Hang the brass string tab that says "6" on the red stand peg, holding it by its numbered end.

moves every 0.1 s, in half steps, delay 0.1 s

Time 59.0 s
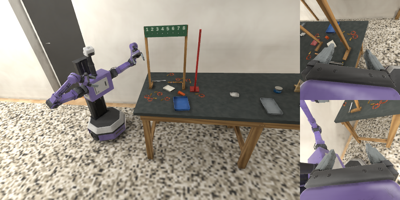C536 R356696602569553550535535413094e255720561 L457682668528551419408539492094e424720763

hold
L497504490498496501500
L495510474498490504500
L493518452498482507500
L491524436497474510500
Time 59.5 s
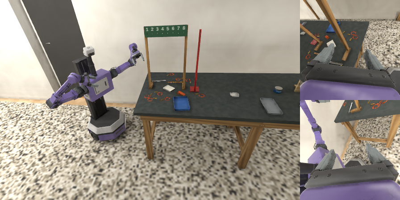C536 R356696602569553549535535413094e255720561 L457683666530551419408537488094e424720762

L487528421497468510500
L485532410496464511500
L485536403495462514500
L483538401494460515500
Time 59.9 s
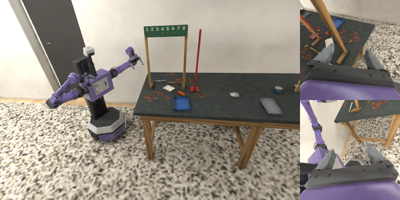C536 R356696602569553549535535413094e255720561 L454690649544552427410529466094e429715753

L483538401495458514500
L485538403494458512500
L492540402494458512500
L502542405493460513500e511470395
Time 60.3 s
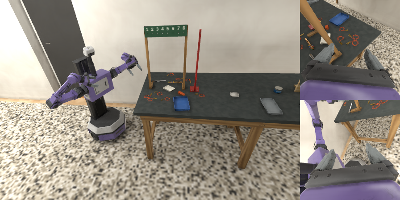C536 R356696602569553549535535413094e255720561 L452696633556554437419521446094e432709741

L517546408494460515500
L531550410495460514500
L547554415495458514500
L560554418495458514500
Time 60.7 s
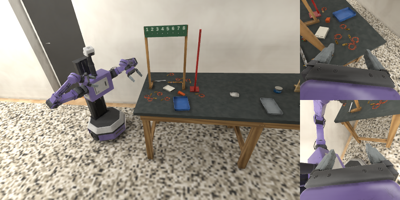C536 R356696602569553549535535413094e255720561 L455705616565558451434512426094e433704722

L572556423495460514500
L581558429494462512500
L582556436496466511500
L577550442495470509500
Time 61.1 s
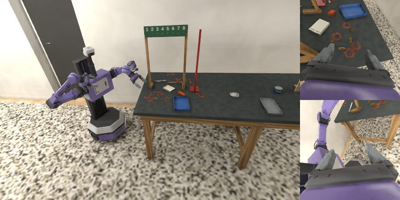C536 R356696602569553549535535413094e255720561 L468715601570563467454505411094e431704702

L563542453496474508500
L548532465497480505500
L536522474498486504500
L528516481498490504500
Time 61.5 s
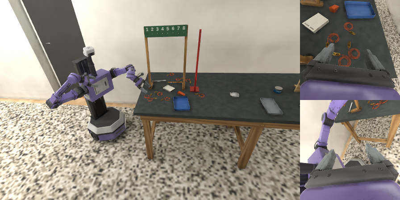C536 R356696602569553549535535413094e255720561 L479722593571566477469501405094e426708686

L519510488
hold
hold
hold
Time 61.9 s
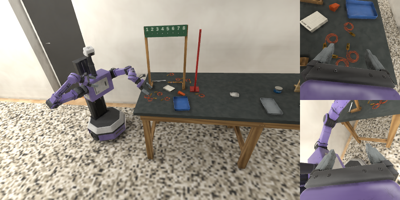C536 R356696602569553550535535413094e255720561 L482724590571567479472500404094e423710681

L512510499500498500460
L522522496500498500460
L533536494500498500460
L541544494500498500474
